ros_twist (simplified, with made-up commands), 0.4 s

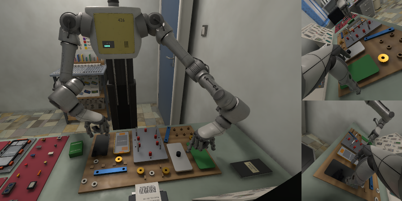R 492 -95 79, 0 2 -100, 6 100 2, 33, tips 13 16 134, 16 85 136, 6 47 80, -11 43 71. L 623 365 48, 0 -1 -100, -7 100 -1, 73, tips 9 10 133, 17 -112 134, 7 -47 81, -11 -43 71. Base. Camera 1088 63 544, -88 14 -45, 15 99 1

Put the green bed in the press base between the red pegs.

right_twist: {linear: {x: 0.000, y: 0.000, z: 0.000}, angular: {x: 0.00, y: 0.00, z: 0.00}}
right_gripper: {position: 0.033}
right_thumb: {thumb_x: 0.000, thumb_y: 0.000, thumb_z: 0.000}
right_index: {index_x: 0.000, index_y: 0.000, index_z: 0.000}
right_middle: {middle_x: 0.000, middle_y: 0.000, middle_z: 0.000}
right_ring: {ring_x: 0.000, ring_y: 0.000, ring_z: 0.000}
left_twist: {linear: {x: 0.002, y: 0.000, z: -0.011}, angular: {x: 0.00, y: 0.00, z: 0.00}}
left_gripper: {position: 0.061}
left_thumb: {thumb_x: 0.004, thumb_y: -0.019, thumb_z: 0.002}
left_index: {index_x: -0.001, index_y: 0.021, index_z: 0.003}
left_middle: {middle_x: 0.000, middle_y: 0.000, middle_z: -0.002}
left_ring: {ring_x: 0.000, ring_y: 0.000, ring_z: 0.000}
cmd_vel: {linear: {x: 0.000, y: 0.000}, angular: {z: 0.000}}
